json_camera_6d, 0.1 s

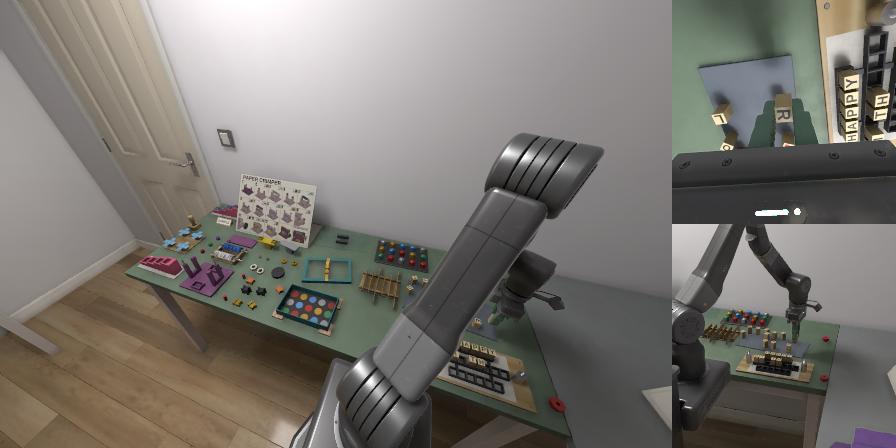R 497 293 701, 0 80 60, -45 54 -71, 17. Base. Camera 751, 0 -80 -60
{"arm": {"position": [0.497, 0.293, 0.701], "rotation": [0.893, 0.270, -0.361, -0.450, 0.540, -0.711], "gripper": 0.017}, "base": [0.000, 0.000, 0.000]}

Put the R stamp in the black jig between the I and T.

{"arm": {"position": [0.481, 0.286, 0.680], "rotation": [0.757, 0.392, -0.522, -0.653, 0.458, -0.603], "gripper": 0.000}, "base": [0.000, 0.000, 0.000]}
